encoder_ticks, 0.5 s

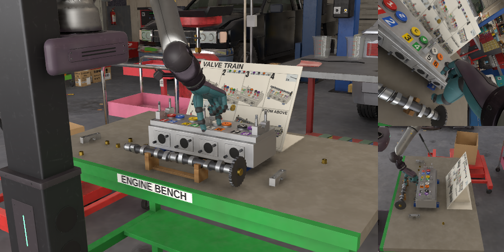R joints -4 83 -44 128 -28 -73 28, 346 -207 149, 0 -20 -98, 100 -1 0, 42, tips 15 8 124, 15 86 125, 7 44 74, -10 40 66, -21 39 60. Torso joints 917. Base. Camera -714 -904 499, 78 57 -27, 58 -81 -3
1999,2989,1542,3509,1733,1215,2368,42,15,8,124,15,86,125,7,44,74,-10,40,66,-21,39,60,917,0,0,2048

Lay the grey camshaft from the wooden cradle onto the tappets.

2112,3137,1639,3504,1729,1042,2313,42,15,8,124,15,86,125,7,44,74,-10,40,66,-21,39,59,918,0,0,2048
